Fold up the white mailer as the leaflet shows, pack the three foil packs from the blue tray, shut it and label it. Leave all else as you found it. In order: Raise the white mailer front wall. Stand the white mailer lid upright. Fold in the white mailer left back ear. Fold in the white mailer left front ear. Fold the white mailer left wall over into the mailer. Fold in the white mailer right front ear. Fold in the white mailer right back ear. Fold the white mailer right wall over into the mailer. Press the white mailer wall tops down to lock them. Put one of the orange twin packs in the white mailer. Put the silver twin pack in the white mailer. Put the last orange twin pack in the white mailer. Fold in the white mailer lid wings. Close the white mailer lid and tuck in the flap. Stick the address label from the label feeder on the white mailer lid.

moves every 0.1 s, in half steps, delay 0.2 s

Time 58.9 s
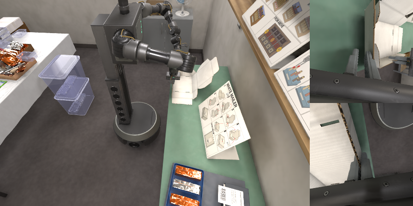C549 R535737512504597524401501512002e542636444 L557723565521571433467440427022e523639661

L494496424
L482508424503500500500e543522444
L473516435506498500500e540522442
L475524453510496498500
L482528470514494499500
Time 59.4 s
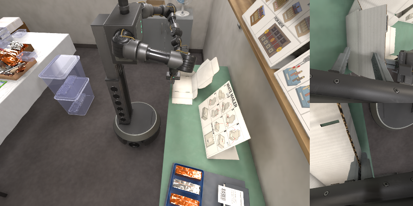C549 R534737512504597524401501511002e542636443 L555720548521571433467441426048e533641650

L489526482523492499500
L495520490528490499500
L498516493531490499500
L501514493530490497503
L503516494532488497500
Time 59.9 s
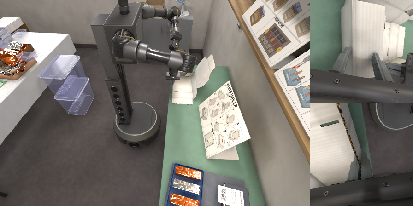C549 R534737512503597524401500510002e542636443 L552725540527580446472453416047e542643636

L504516496532488497500
L505520494532488497500
L507524498530488497500e530478378
L507518501521490498500e519486414
R501502501
